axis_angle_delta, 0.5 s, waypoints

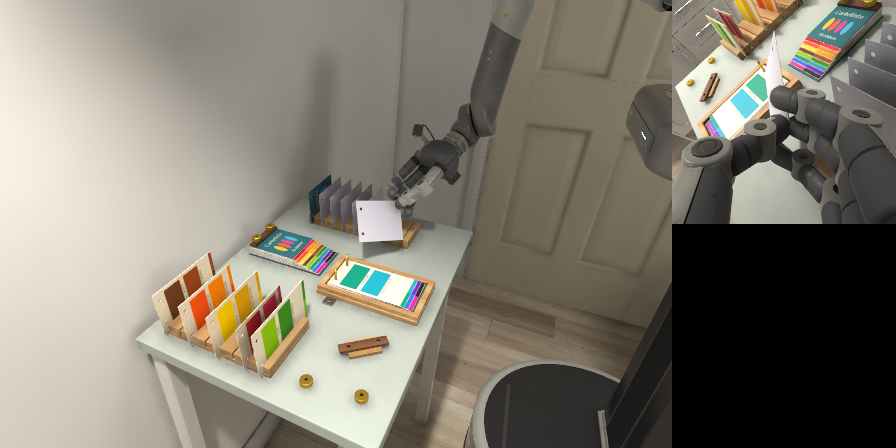R 557 13 119, 44 74 -50, 62 -66 -43, 0, tips 0 -6 174, 30 -3 173, 0 12 179, -30 -3 173. Base. Camera 369 869 599, 32 -79 -53, -93 -37 -1

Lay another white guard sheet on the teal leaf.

position: -2.1 5.7 -1.6; rotation: 0.63 0.55 -0.55 30.7; thumb: 0.0 1.3 -0.6; index: 0.0 0.0 0.0; middle: 0.0 -1.9 -0.7; ring: 0.0 0.0 0.0
base: 0.0 0.0 0.0
